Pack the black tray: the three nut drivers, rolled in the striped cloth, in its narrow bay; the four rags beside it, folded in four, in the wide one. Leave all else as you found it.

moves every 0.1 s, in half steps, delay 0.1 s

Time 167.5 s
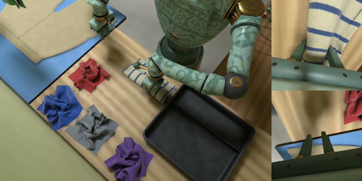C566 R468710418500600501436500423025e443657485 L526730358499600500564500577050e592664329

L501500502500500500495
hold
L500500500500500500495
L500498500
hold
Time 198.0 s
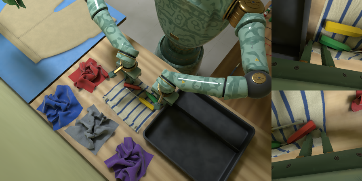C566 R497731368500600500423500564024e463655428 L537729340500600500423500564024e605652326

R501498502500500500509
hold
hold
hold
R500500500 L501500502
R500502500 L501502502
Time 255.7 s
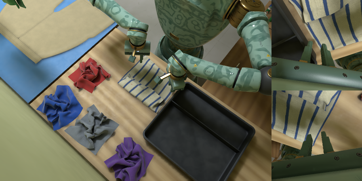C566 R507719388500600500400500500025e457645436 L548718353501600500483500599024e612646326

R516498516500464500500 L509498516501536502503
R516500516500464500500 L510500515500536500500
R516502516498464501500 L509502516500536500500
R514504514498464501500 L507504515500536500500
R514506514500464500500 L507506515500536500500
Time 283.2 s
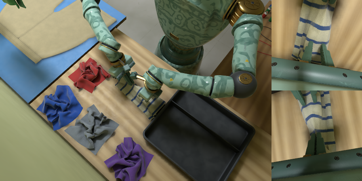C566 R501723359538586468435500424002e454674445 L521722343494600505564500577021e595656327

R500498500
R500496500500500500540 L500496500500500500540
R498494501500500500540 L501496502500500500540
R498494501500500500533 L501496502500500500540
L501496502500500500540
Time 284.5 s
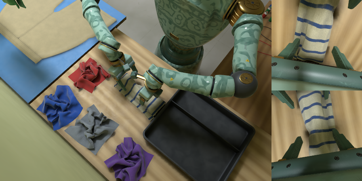C566 R500722359538586468435500424080e454674445 L521722343494600506564500577086e595656327

R504510502 L502512499
R504514502500500500495 L502514499500500503500
R504514502 L499514498
R504512502 L500512497
R504508502 L500508500
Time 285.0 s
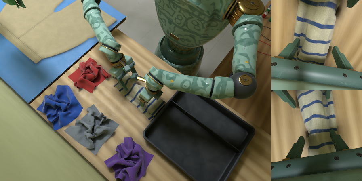C566 R501726360538587468436500423067e455676445 L521725342493600505564501577086e596659327

R503504503 L500504500
R501502502
hold
hold
hold
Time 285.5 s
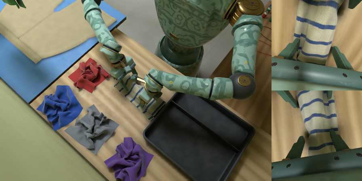C566 R501727360538587468436500423067e455677445 L521726342493600505564501577086e596659327

R501500502 L501500502
R501502502 L501502502
R501504502 L503506500
R500506500 L500508500
R502508499 L500508500
R503510500 L501508502
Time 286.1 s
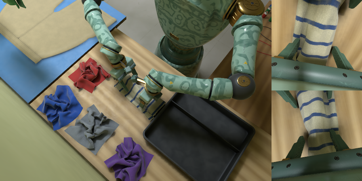C566 R501728360538587468436500423067e455677445 L521728342493600505564501577086e596660327

R503508500 L501508502
R501506502 L501508502500500497500
R500506500 L501508502
R500504500
R501502502501500502500 L502502499
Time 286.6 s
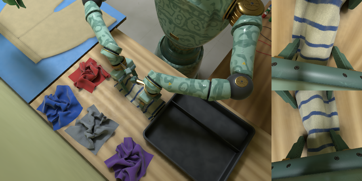C566 R502731360538587468436500423067e456679445 L521730342494600506564500577087e595661328

R501498502500500500500 L500500500
L501498502
hold
hold
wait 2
R499502498501502502497 L500500500500502503497
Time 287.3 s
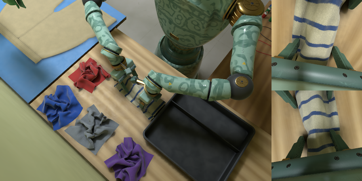C566 R502731360539587468436500423067e456679445 L521730342494600506564500577087e595661328

R500502497501502502496 L500500500500502503496
R502500499500500500497
L500498500500500500497
R498500501500500500497
L501498502500500500497
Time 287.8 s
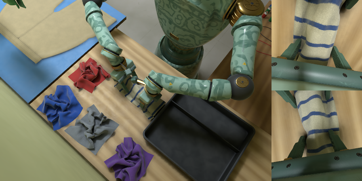C566 R502731359538587468436500424058e456679444 L521730342493600506565501576080e595662328

R500498500500500500497
L500498500500500500497
R501498502498500501497
R501500502 L500500503500500500497
R501500502500500500497
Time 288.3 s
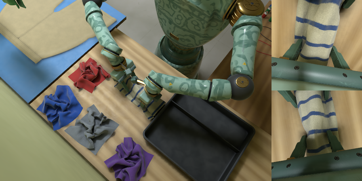C566 R501731359538587468436499424052e456679445 L521730342493600506565500576070e595662328

L501500502500500500497
R500498500500500500496
R500498500502500499500 L501498502499498498496
R500498500502500499496
L501498502502500499496
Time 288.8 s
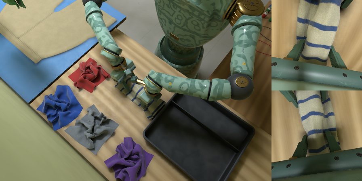C566 R501731359538587468436501424041e456679444 L521730343493600505564500577064e595662328

R501500502500500500496
L501500502500500500496
R501500502500500500496
L500500500500500500496
R500498500500500500496
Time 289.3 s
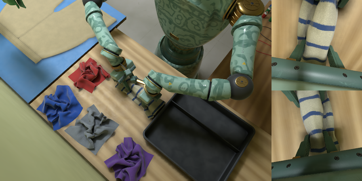C566 R501731359538587468436501424034e456679444 L521730343494600506564500577052e595661328

L500498500500500500496
R501500502500500500496
L501498502500500500496
R501498502
R501500502500498500496 L500500500498500501496
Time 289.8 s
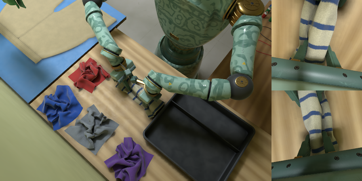C566 R501731359538587468435501424029e456679444 L521730343494600506564499577044e595661328

hold
R501500502500500500496 L500500500500498500496
hold
R503500500500498500496 L500498500500500500496
R503500500500498500500
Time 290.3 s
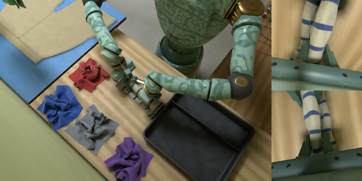C566 R501731359538587468435500424025e456679445 L521730343494600506564499577035e595661328

L499498498498500501496
hold
hold
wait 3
R503498503 L499496498
R503494503 L499492498
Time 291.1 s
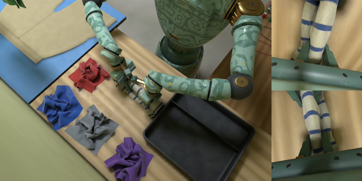C566 R501731359538587468435500424025e456679445 L521730343494600506565500576035e595661328

R501488502 L499486498
R503484503 L502482499
R503484503 L502482499
R503484503 L500482500
R501484502 L499482498
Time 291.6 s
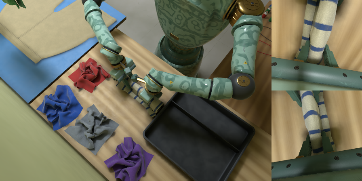C566 R501727359538587468435500424025e455677444 L522727343494600506564500576035e595659327

R501484502500496500500 L500482497
R503484503 L502482499
R503484503 L502482499500498500506
R500484503 L499482498
R500486503 L499484498
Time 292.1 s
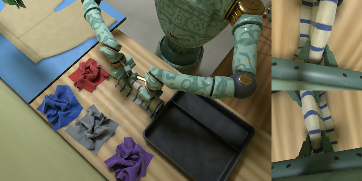C566 R501724359538586468435500424025e455675444 L522723343494600506564500577034e596657327

R501488504 L502488499
R503492503 L502490499
hold
hold
hold
R501484504 L499484498498500501500
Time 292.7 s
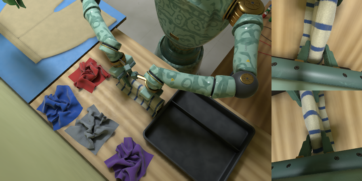C566 R501722359539586468435500424024e455674444 L522721343494600506564500577034e596656327

R501470504 L499470498
R501458504 L502456499
R502450506 L502448499
R502444506501496502500 L502444499
R504444505 L503444500
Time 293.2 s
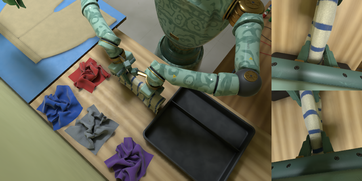C566 R501714359538586468435500424025e454669444 L522713343493600505564500577034e596651327

R511448504 L512446498498500501500
R521452503 L520452496
R534458500 L532458491
R543466495 L542466491
R549476493 L548478489
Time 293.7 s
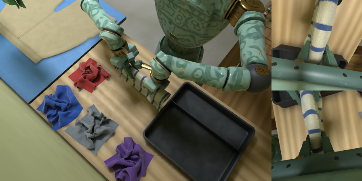C566 R506700358538587468435500424025e455660440 L527699343493600505565501576034e604643327

R553486495 L551486486
R555492493 L552492485
R556496492 L555496485
R556498492 L555498485
R555498491 L554498483
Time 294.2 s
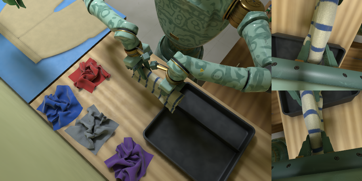C566 R519698355538587468435500424025e459658433 L540697340492600505565501576034e616643326

R555496491 L553496482
R555496491 L553496482
R555498491 L554498483500498500500
R555498491 L554498483
R555498491 L553498482
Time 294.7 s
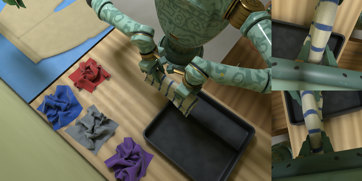C566 R535698351537587468435500424025e469657423 L556697335492600506565501576034e633645328

R555498491 L551498480
R555498491 L551498480
R555496491 L553496482
R555496491 L553496482
R553498489 L553498479
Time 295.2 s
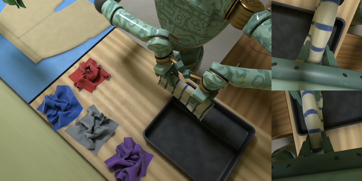C566 R549698347537587468435499424025e479656415 L570697331492600506565501576034e647648333

R555498488502496499500 L552498477
R555498488 L552498477
R555498488 L552500477
R552502487 L550502479
R552508487 L549506477
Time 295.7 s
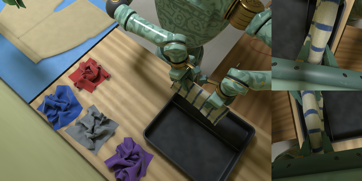C566 R561698342537587468435500424025e489655410 L582698326493600506565501576034e657650339

R551512486 L548512476
R549514487 L544514478
R543514490 L540514479500498500500
R533510493 L530510483
R523506499 L519506489
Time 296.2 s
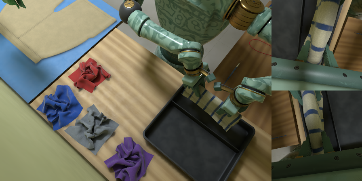C566 R575702337537587468435499424025e504658405 L595702321493600506565500576034e666653346

R513502503 L509502492
hold
hold
hold
hold
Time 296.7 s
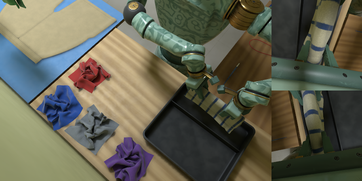C566 R576703336537587468435499424025e505658405 L597703320493600506565500576034e667653346

hold
hold
R505502509 L503502500
R507510512 L504510505
R509518511499496498500 L504516505496498501500
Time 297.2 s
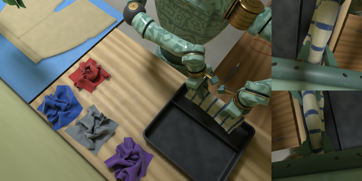C566 R577704336537587468435499424025e505658405 L597704320493600506565500576034e667653347

R509522511 L504522505
R508524509497496500500 L504524505
R508526506 L504524505497500503500
R507526505 L501526504
R505526506499496498500 L498526501497498503500
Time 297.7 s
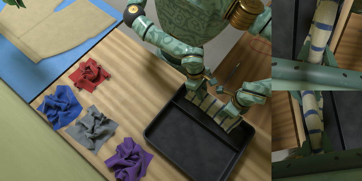C566 R578711337537587466436498424025e505662405 L599710321492600503565503576034e669654349

R503526503497496500500 L497526500
R503526500 L496526498498500504500
R500524497497496503500 L494524492497500505500
R496522493494496502500 L490520488495498504500
R491516486494498502500e503504500 L483514483495498504500
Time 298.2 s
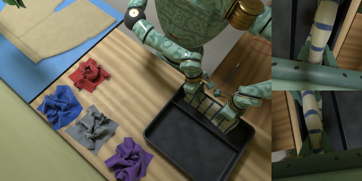C566 R577719336536586465436495423025e505666406 L598718320490599501564506576034e670655349

R487510482497498503500 L480508480495500504500
R487506482497496503500 L479506478494500505500
R487506482496496501500 L478504477494500505500
R486506480494498502500 L478504477494500505500
R487508482494498502500 L480506480
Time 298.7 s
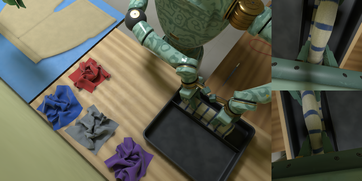C566 R572722331533586461436490424025e506668406 L593721315487599497564511576034e666655346

R495512491497496503500 L487512488497500505500
R503516500497496503500 L495516497497500505500
R508514504 L498512501
R508510506 L500508503
hold
